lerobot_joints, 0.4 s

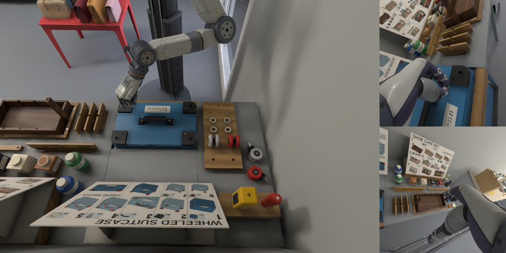R joints 114 10 -87 110 -102 95 -81, 446 68 466, 0 0 -100, 100 0 0, 96, tips 15 -12 123, 21 106 124, 4 106 125, -13 107 122, -28 104 102. L joints -19 35 -5 124 19 -62 11, 400 287 75, 2 9 -100, -98 20 0, 2, tips 15 -37 124, 24 -53 125, 6 -55 126, -10 -41 64, -21 -40 57. Torso joints 820. Base. Camera 618 762 723, -38 -30 -87, -63 78 1
{"right_j1.pos": 113.9, "right_j2.pos": 10.2, "right_j3.pos": -86.8, "right_j4.pos": 109.7, "right_j5.pos": -101.9, "right_j6.pos": 95.1, "right_j7.pos": -81.4, "right_grip.pos": 100, "right_thumb_x.pos": 14.9, "right_thumb_y.pos": -12.0, "right_thumb_z.pos": 123.1, "right_index_x.pos": 21.1, "right_index_y.pos": 105.6, "right_index_z.pos": 124.2, "right_middle_x.pos": 3.9, "right_middle_y.pos": 106.3, "right_middle_z.pos": 125.3, "right_ring_x.pos": -12.6, "right_ring_y.pos": 106.7, "right_ring_z.pos": 121.6, "right_little_x.pos": -28.2, "right_little_y.pos": 104.3, "right_little_z.pos": 102.2, "left_j1.pos": -18.9, "left_j2.pos": 34.8, "left_j3.pos": -5.1, "left_j4.pos": 123.6, "left_j5.pos": 19.0, "left_j6.pos": -61.6, "left_j7.pos": 11.3, "left_grip.pos": 2, "left_thumb_x.pos": 14.6, "left_thumb_y.pos": -37.2, "left_thumb_z.pos": 124.0, "left_index_x.pos": 23.6, "left_index_y.pos": -52.8, "left_index_z.pos": 125.4, "left_middle_x.pos": 5.9, "left_middle_y.pos": -55.2, "left_middle_z.pos": 125.7, "left_ring_x.pos": -10.1, "left_ring_y.pos": -40.8, "left_ring_z.pos": 63.7, "left_little_x.pos": -21.0, "left_little_y.pos": -39.8, "left_little_z.pos": 57.4, "t1.pos": 819.8, "forward.pos": 0.0, "left.pos": 0.0, "turn_left.pos": 0.0}

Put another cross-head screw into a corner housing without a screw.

{"right_j1.pos": 113.9, "right_j2.pos": 10.2, "right_j3.pos": -86.8, "right_j4.pos": 109.7, "right_j5.pos": -101.9, "right_j6.pos": 95.1, "right_j7.pos": -81.4, "right_grip.pos": 100, "right_thumb_x.pos": 14.9, "right_thumb_y.pos": -12.0, "right_thumb_z.pos": 123.1, "right_index_x.pos": 21.1, "right_index_y.pos": 105.6, "right_index_z.pos": 124.3, "right_middle_x.pos": 3.9, "right_middle_y.pos": 106.3, "right_middle_z.pos": 125.3, "right_ring_x.pos": -12.6, "right_ring_y.pos": 106.7, "right_ring_z.pos": 121.6, "right_little_x.pos": -28.2, "right_little_y.pos": 104.3, "right_little_z.pos": 102.2, "left_j1.pos": -14.7, "left_j2.pos": 32.3, "left_j3.pos": -8.4, "left_j4.pos": 121.3, "left_j5.pos": 17.0, "left_j6.pos": -63.1, "left_j7.pos": 11.6, "left_grip.pos": 0, "left_thumb_x.pos": 14.0, "left_thumb_y.pos": -38.1, "left_thumb_z.pos": 124.3, "left_index_x.pos": 23.1, "left_index_y.pos": -53.1, "left_index_z.pos": 124.7, "left_middle_x.pos": 5.9, "left_middle_y.pos": -53.7, "left_middle_z.pos": 125.1, "left_ring_x.pos": -10.2, "left_ring_y.pos": -40.8, "left_ring_z.pos": 64.1, "left_little_x.pos": -20.6, "left_little_y.pos": -39.8, "left_little_z.pos": 57.2, "t1.pos": 819.9, "forward.pos": 0.1, "left.pos": -0.2, "turn_left.pos": 0.0}
